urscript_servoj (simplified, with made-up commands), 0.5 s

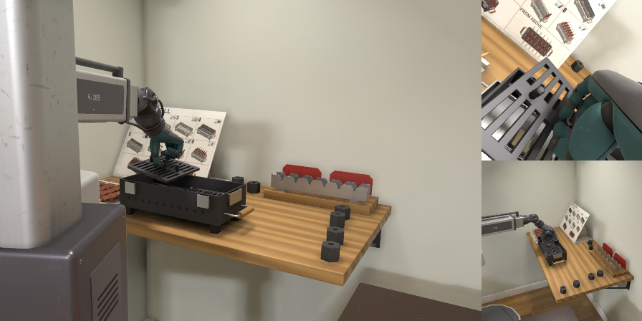R joints 7 84 45 -15 -46 23, 685 -100 136, 5 -2 -100, 91 -40 5, 0, tips 18 38 105, 20 55 104, 7 33 71, -8 29 65, -16 31 56. Torso joints 682. Base. Camera -586 -400 427, 98 6 -20, 7 -100 3
servoj([0.1248, 1.4673, 0.045, -0.2566, -0.8086, 0.4045])
rq_move(255)
set_thumb([0.018, 0.038, 0.105])
set_index([0.020, 0.055, 0.104])
set_middle([0.007, 0.033, 0.071])
set_ring([-0.008, 0.029, 0.065])
set_little([-0.016, 0.031, 0.056])
set_torso([0.682])
set_base([0.000, 0.000, 0.0000])

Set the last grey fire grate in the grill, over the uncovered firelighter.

servoj([0.1253, 1.4629, 0.043, -0.2321, -0.8016, 0.3677])
set_thumb([0.022, 0.063, 0.083])
set_index([0.025, 0.033, 0.083])
set_middle([0.007, 0.032, 0.071])
set_ring([-0.008, 0.028, 0.064])
set_little([-0.016, 0.031, 0.058])
set_base([0.000, 0.000, -0.0001])
